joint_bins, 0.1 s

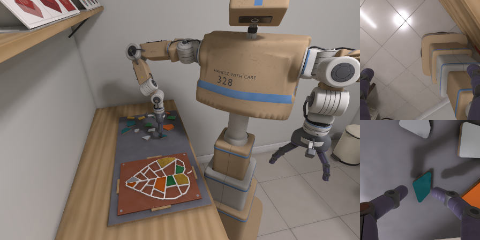R joints 67 87 -127 131 -38 -35 -94, 112 -417 53, 0 0 -100, -86 -51 0, 32, tips 0 -25 146, 0 24 146. L joints 119 39 -111 124 -76 17 -97, 324 260 285, 0 0 -100, 0 -100 0, 126, tips 0 75 146, 0 -74 147. Torso joints 627. Base. Camera 868 157 753, -72 -42 -55, -49 87 -3

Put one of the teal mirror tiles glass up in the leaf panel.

128 128 128 128 128 128 128 67 128 128 128 128 128 128 128 128 128 128 128 128 128 255 128 128 128 128 128 128 128 128 128 128
